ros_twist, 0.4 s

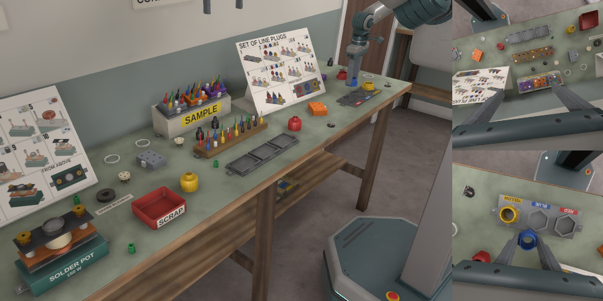R 478 -215 57, 0 0 -100, -13 99 0, 49. L 615 433 426, 0 0 -100, 0 100 0, 128. Base. Camera -352 1273 651, 64 -57 -52, -66 -75 0

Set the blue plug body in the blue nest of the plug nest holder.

right_twist: {linear: {x: -0.085, y: 0.026, z: -0.005}, angular: {x: 0.00, y: 0.00, z: -0.08}}
right_gripper: {position: 0.045}
left_twist: {linear: {x: 0.000, y: 0.000, z: 0.000}, angular: {x: 0.00, y: 0.00, z: 0.00}}
left_gripper: {position: 0.128}
cmd_vel: {linear: {x: 0.000, y: 0.000}, angular: {z: 0.000}}
